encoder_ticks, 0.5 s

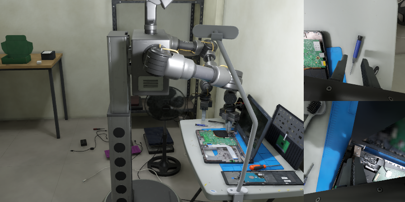R joints 75 -9 -108 63 -67 -9 131, 513 44 36, 6 4 -100, 53 -85 0, 4. L joints 82 20 -118 116 -65 -20 -12, 386 153 62, 0 0 -100, 27 96 0, 31. Torso joints 726. Base. Camera -1 -1473 803, 4 93 -36, 100 -4 1
2899,1946,821,2765,1290,1944,3533,4,2982,2273,707,3368,1310,1824,1913,31,726,0,0,2048

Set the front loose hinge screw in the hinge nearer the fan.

2897,1945,820,2762,1292,1943,3531,2,2981,2273,707,3368,1310,1824,1913,31,726,0,0,2048
